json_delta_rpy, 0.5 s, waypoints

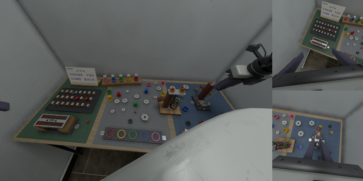R 264 -610 997, 32 -19 -93, -49 -87 1, 26. L 428 320 1138, 37 0 -93, 0 -100 0, 128. Base. Head -25 48. Camera 141 -33 1360, 61 -28 -74, -42 -91 0

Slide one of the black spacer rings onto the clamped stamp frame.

{"right": {"position": {"x": 0.1, "y": -0.4, "z": -79.5}, "grip": 0.00}, "left": {"position": {"x": 0.0, "y": -0.1, "z": 0.0}}, "base": {"forward": -0.1, "left": 0.0, "turn_left": 0.0}, "head": {"pan": 0.1, "tilt": 0.0}}
